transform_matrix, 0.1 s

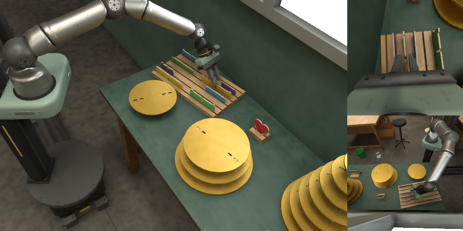R 788 105 82, 39 -43 -82, -74 -67 0, 20. Base. Camera 563 -940 1054, 2 65 -76, 100 -3 0
matrix: 0.553 -0.738 0.387 0.788 -0.601 -0.675 -0.429 0.105 0.577 0.005 -0.817 0.082; gripper: 0.020
base: 0.000 0.000 0.000

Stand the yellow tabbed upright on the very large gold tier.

matrix: 0.547 -0.744 0.383 0.787 -0.611 -0.668 -0.425 0.105 0.572 -0.001 -0.820 0.066
